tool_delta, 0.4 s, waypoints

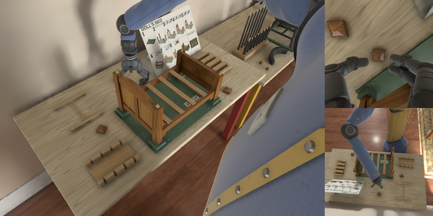R -138 886 919, 3 100 0, 100 -3 -4, 49, tips 0 -36 159, 15 35 160, -15 35 160. Base. Camera 1694, 2 77 64, 100 -2 0

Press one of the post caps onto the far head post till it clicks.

R499499510501500501501t500500500i500500500m500500500 B500500500
